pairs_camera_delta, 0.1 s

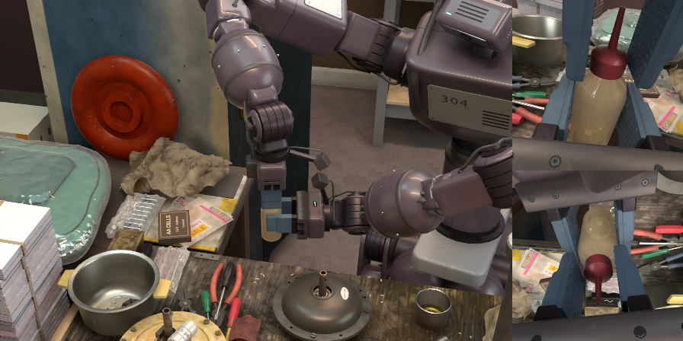R 30 52 1485, 2 82 57, 3 57 -82, 32. L 33 91 1511, -100 1 3, 2 -57 82, 41. Camera 1072, -1 -83 -56

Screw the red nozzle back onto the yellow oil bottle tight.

R: position x=+0 y=+0 z=+0 rotation rx=-0.8 ry=-21.5 rz=-15.4 grip=-4 | L: position x=+0 y=+0 z=+0 grip=-2
